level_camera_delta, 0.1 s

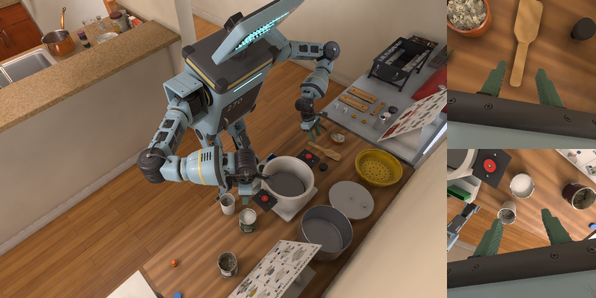R 22 899 483, 0 100 0, -4 0 -100, 62. L 429 1131 941, 38 87 -32, -64 0 -77, 48. Base. Camera 1209, -5 79 62, 100 7 0

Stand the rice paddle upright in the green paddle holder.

R500500500500500500500 L511525492 B500500500
